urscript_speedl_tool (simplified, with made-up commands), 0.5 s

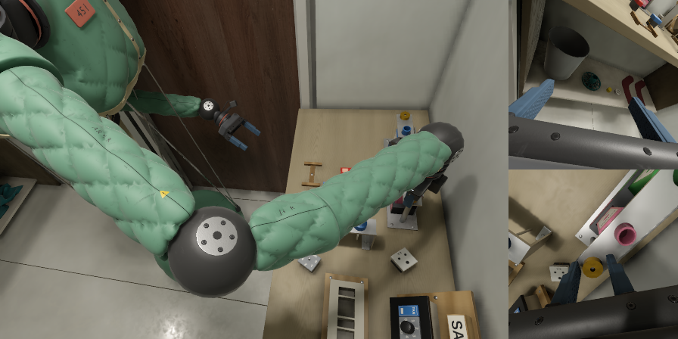R 282 749 411, 0 100 0, 72 0 69, 38. L -174 937 830, 75 44 -50, -38 -33 -86, 110. Base. Camera 1693, -14 80 58, 99 17 0

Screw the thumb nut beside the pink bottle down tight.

right: speedl(in_tool([0.000, 0.001, 0.000, 0.00, 0.00, 1.44]), a=5)
right: rq_move(208)
left: speedl(in_tool([0.000, 0.000, 0.000, 0.00, 0.00, 0.00]), a=5)
left: rq_move(0)
set_base([0.000, 0.000, 0.000])
